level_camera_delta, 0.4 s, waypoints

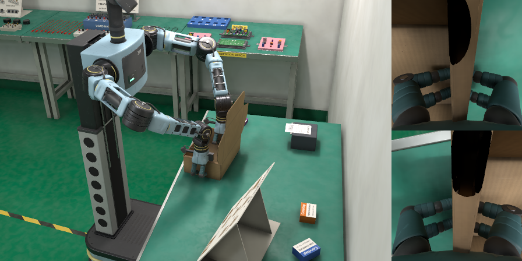R -2 1190 1555, 0 100 -2, 37 2 93, 5, tips 19 -7 106, 19 14 106, -19 13 106, -19 -8 106. L 98 1188 1782, 1 100 1, 40 -2 92, 6, tips 19 11 106, 19 -11 105, -19 -12 106, -19 11 105. Base. Camera 1193, -1 53 85, 100 2 0

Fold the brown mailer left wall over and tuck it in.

R503502499500500500495t500501500i500498499m500498499r500503499 L503502498500500500494t500497499i500503499m500501499r500495499 B500500500
